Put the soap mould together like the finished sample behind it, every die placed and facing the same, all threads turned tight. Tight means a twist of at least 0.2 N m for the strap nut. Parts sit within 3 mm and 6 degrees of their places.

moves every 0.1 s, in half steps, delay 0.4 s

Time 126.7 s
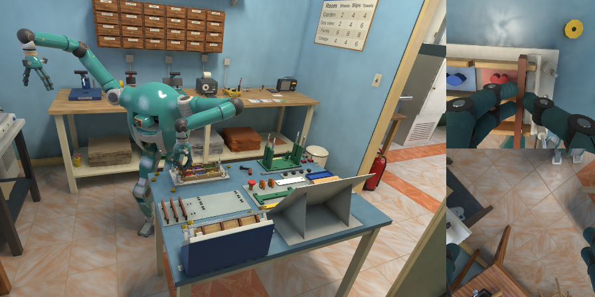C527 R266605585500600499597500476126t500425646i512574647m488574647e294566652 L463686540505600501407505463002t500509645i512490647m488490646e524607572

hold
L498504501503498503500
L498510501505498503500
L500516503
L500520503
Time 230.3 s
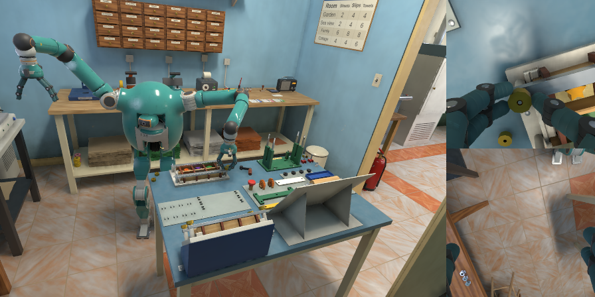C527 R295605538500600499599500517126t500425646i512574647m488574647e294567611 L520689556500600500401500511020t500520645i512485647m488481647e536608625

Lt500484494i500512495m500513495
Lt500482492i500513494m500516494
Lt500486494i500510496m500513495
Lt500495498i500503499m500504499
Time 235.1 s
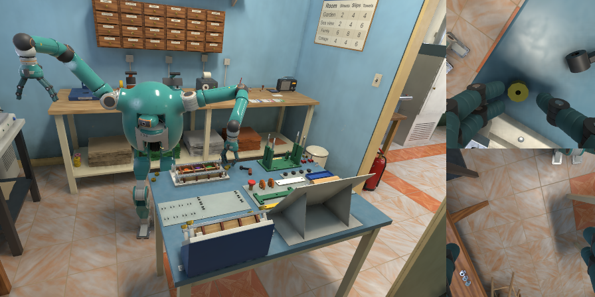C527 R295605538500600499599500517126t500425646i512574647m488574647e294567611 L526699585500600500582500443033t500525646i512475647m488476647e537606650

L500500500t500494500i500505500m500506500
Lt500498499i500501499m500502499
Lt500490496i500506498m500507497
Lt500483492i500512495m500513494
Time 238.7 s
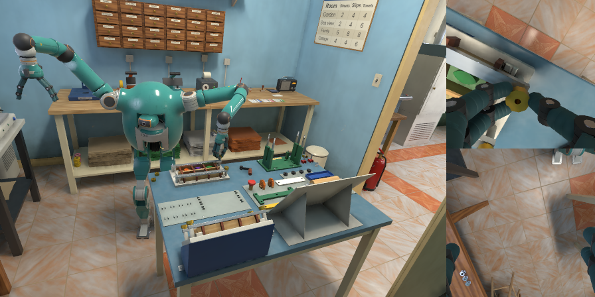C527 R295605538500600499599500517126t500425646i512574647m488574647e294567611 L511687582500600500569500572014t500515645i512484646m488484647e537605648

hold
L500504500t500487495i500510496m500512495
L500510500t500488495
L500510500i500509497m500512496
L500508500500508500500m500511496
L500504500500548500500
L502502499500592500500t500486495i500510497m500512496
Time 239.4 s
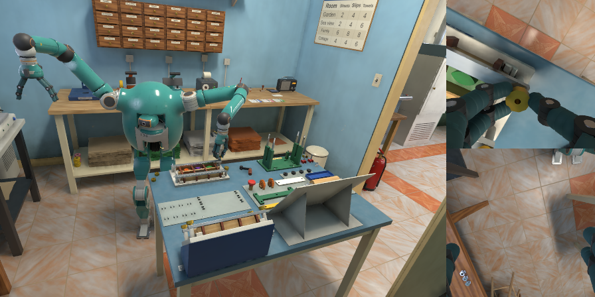C527 R295605538500600499599500517126t500425646i512574647m488574647e294567611 L511688582500600500569500572015t500516645i512484646m488484646e537605648

L501502497500612500500t500485494i500511496m500513495
L501502497501614497500t500483492i500513495m500515494
L501502497501616497500
L501502497499616498500t500483493
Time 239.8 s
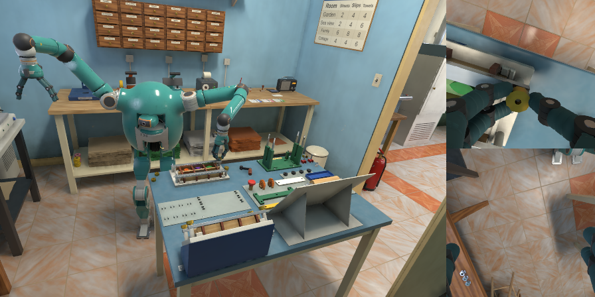C527 R295605538500600499599500517126t500425646i512574647m488574647e294567611 L511689582500600499585500553015t500516645i512484646m488484646e537605647

L501502497500616500500t500484493
L499502496500616500500
L499502496499616498500
L499502496499616498500
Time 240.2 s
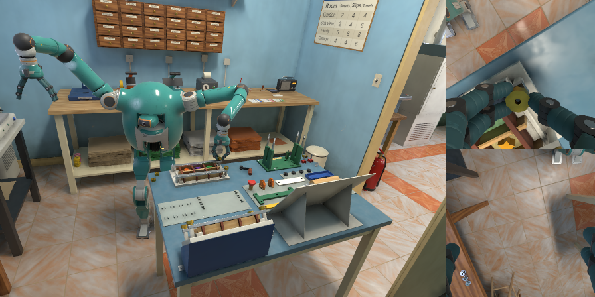C527 R295605538500600499599500517126t500425646i512574647m488574647e294567611 L511689581500600500591500459014t500515645i512484646m488484646e537605647

L499502498499616498500
L499502498499614498500
L497502499499614498500
L497502499499616498500
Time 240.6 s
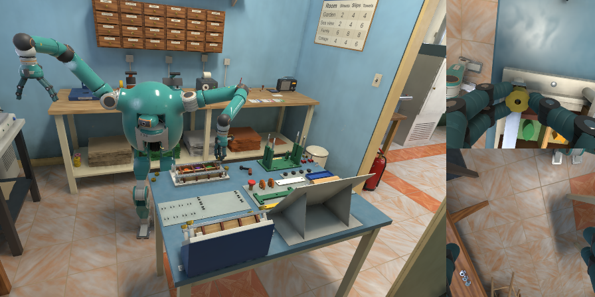C527 R295605538500600499599500517126t500425646i512574647m488574647e294567611 L511689581500600500537500407014t500515645i512484646m488484646e537605646

L497502499500616500500
L497502499500616500500
L498502501500616500500
L498502501498616501500
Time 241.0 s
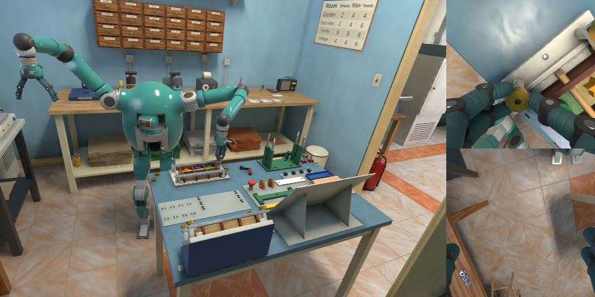C527 R295605538500600499599500517126t500425646i512574647m488574647e294567611 L511689581500600501453501412014t500515645i512484646m488484646e537605645

L498502501498616501500
L498502501499616498500
L500502500499616498500
L500502500500616500500
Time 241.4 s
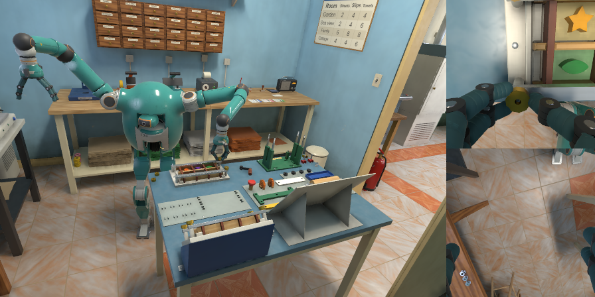C527 R295605538500600499599500517126t500425646i512574647m488574647e294567611 L510689581500600501402500480014t500515645i512484646m488484646e537605645

L501502502500616500500
L501502502500616500500t500488495i500509497m500511496
L500502500500616500500t500496499i500503499m500504499
L502502499500608500500t500501500i500499500m500499500e505506503
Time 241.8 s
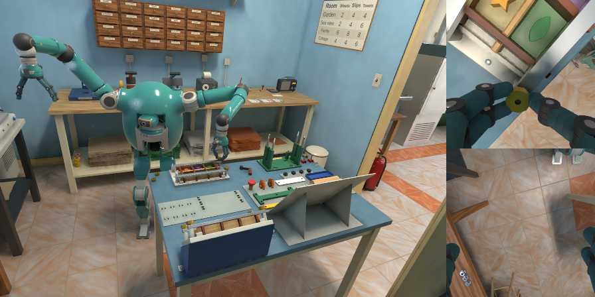C527 R295605538500600499599500517126t500425646i512574647m488574647e294567611 L510689582501600500422500563014t500515645i512484646m488485646e537605646

L500502500500568500500t500502500i500498500m500498500
L498500501500528500500t500503500i500497500m500496500
L498498501500462500500t500503500i500496500m500496500
L498496501500408500500i500498500
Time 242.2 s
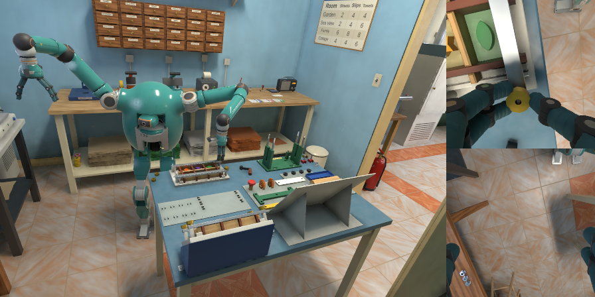C527 R295605538500600499599500517126t500425646i512574647m488574647e294567611 L511689582500600500501500600016t500517646i512483646m488484646e537605647

L497496499501388502500t500502500
L497498497501386502500t500502500
L497500497500384500500i500499501
L499500496500384500500
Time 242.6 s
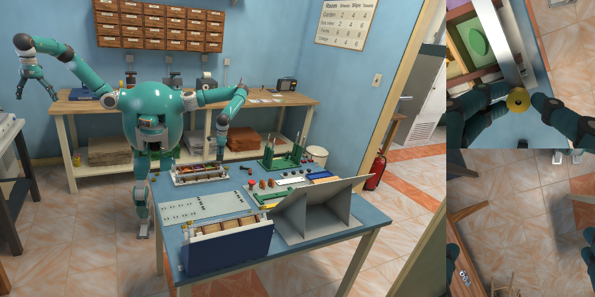C527 R295605538500600499599500517126t500425646i512574647m488574647e294567611 L511689582501600500481500598023t500520646i512480646m488480647e537605647

L499500496500384500500i500499500
L499500498501384502500
L501500497499386503500
L503500497498386501500
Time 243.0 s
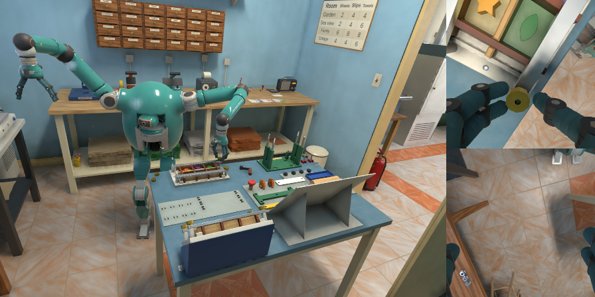C527 R295605538500600499599500517126t500425646i512574647m488574647e294567611 L510689582501600500419500558026t500522646i512479647m488479647e537605646

L501500497500384500500
L501500497500384500500
L503500497500384500500
L504500499501384502500
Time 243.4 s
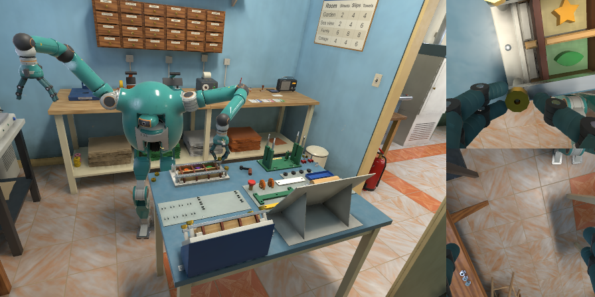C527 R295605538500600499599500517126t500425646i512574647m488574647e294567611 L510689581500600500406500465026t500522646i512479646m488479647e537605646

L503500501501386502500
L503500501500386500500
L503500501500384500500
L503500501500384500500
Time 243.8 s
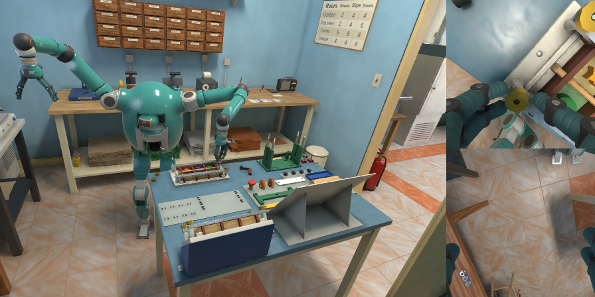C527 R295605538500600499599500517126t500425646i512574647m488574647e294567611 L511689581500600500468500405026t500522646i512479646m488479647e537605646

L503500501500386500500
L503500503498386501500
L501500504498384501500
L499500504501384502500e504504505
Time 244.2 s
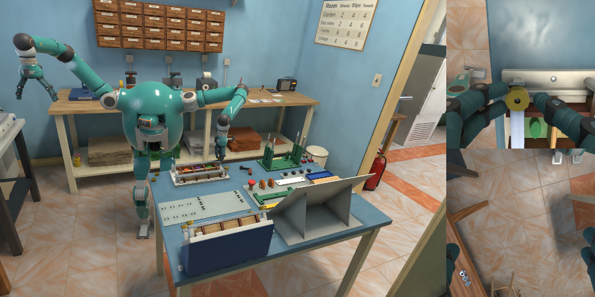C527 R295605538500600499599500517126t500425646i512574647m488574647e294567611 L511689581500600500552500415026t500522646i512479646m488479647e537605646

L499500503501384502500
L499500503501376502500t500495500i500503500m500504500
L499502504501380502500t500494500i500504500m500505500
L499500503500392500500m500505500
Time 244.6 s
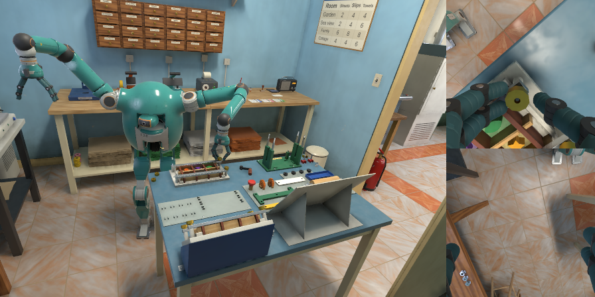C527 R295605538500600499599500517126t500425646i512574647m488574647e294567611 L512689581500600500596500473026t500522646i512479646m488479647e537604647

L498500501500434500500t500494500i500504501m500500499
L500500500500478500500t500499499i500499500m500501499
L500500500500496500500t500493497i500504499m500506498
Lt500488495i500508497m500511497
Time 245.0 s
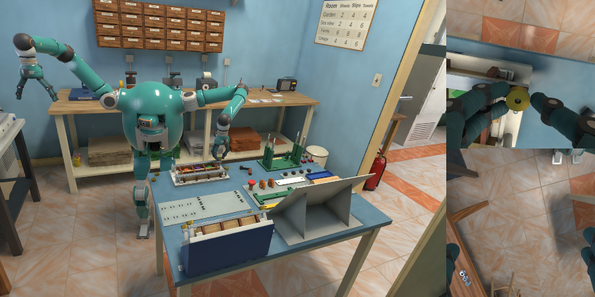C527 R295605538500600499599500517126t500425646i512574647m488574647e294567611 L511689582500600500582500557020t500518646i512481646m488481647e537605647

Lt500488495i500509497
L500500500500508500500t500488495i500509497
L499500498500548500500t500488495m500510497
L501498497500592500500i500509497
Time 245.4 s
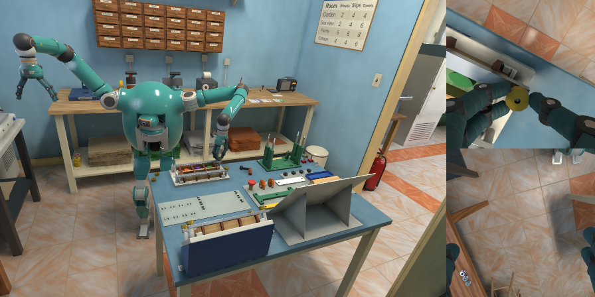C527 R295605538500600499599500517126t500425646i512574647m488574647e294567611 L511689582500600500569500572017t500516645i512482647m488482646e537605647

L501498497500612500500t500487495
L501500497499616498500t500486494i500509496m500511496
L501500496499616498500i500510496
L501500496500616500500t500485494i500511496m500512496
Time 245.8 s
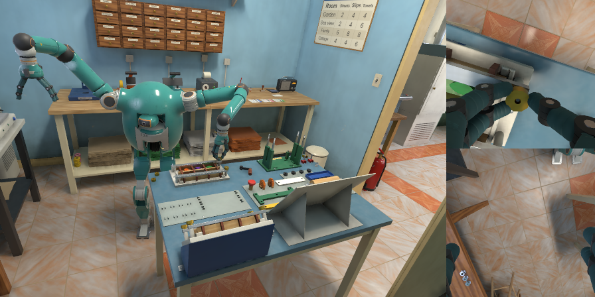C527 R295605538500600499599500517126t500425646i512574647m488574647e294567611 L511689582500600500590500543015t500515645i512484646m488483646e537605647

L499498496500616500500t500484493
L499498496499614498500i500512496m500513496
L497500497499614498500
L497500497499616498500
